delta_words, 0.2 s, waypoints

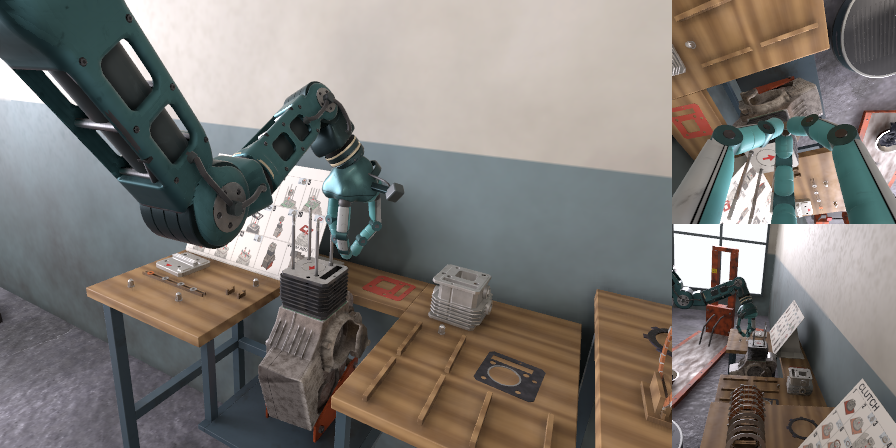R 35 272 686, 1 100 2, -97 1 -22, 6, tips 0 -9 152, 11 6 152, -10 6 152. Base. Camera 485, 1 32 95, 100 -4 0

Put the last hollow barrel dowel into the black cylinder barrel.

R left 30 up 30 away 40 ccw 8 tipleft 1 close 6t500504498i491495496m507497497 B500500500
